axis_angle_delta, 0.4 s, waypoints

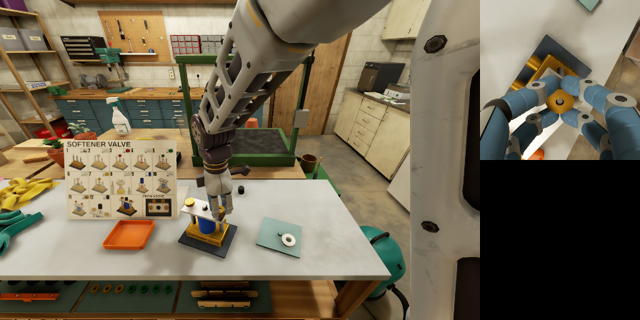R 644 249 154, 1 0 -100, -94 -34 -1, 1, tips 19 -8 146, 18 9 146, -18 8 146, -18 -9 146. Camera 288 190 551, 84 0 -54, 0 -100 0

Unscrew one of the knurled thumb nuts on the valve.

position: 0.0 0.0 0.0; rotation: 0.00 0.00 -1.00 16.0; gripper: 1.7; thumb: 0.0 -0.9 0.0; index: 0.0 0.8 0.0; middle: 0.0 1.0 0.1; ring: 0.0 -0.8 0.1
